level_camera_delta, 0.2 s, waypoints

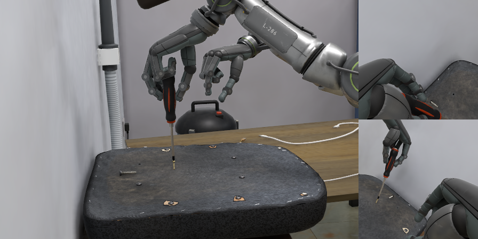R 83 299 1536, -33 87 -37, -78 -47 -42, 14, tips 18 33 148, 18 78 149, 7 52 88, -12 48 79, -26 47 71. L -31 247 1290, -9 100 1, 97 9 -21, 20, tips 14 -36 148, 28 -72 148, 8 -76 149, -11 -49 69, -25 -47 63. Camera 672, -1 23 97, 100 4 0

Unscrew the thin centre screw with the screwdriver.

R500500500500500500499t500500500i499500500m500500500r499500500l500500500 L512505497503443500485t508473491i498509497m499515494r499499498l500500499
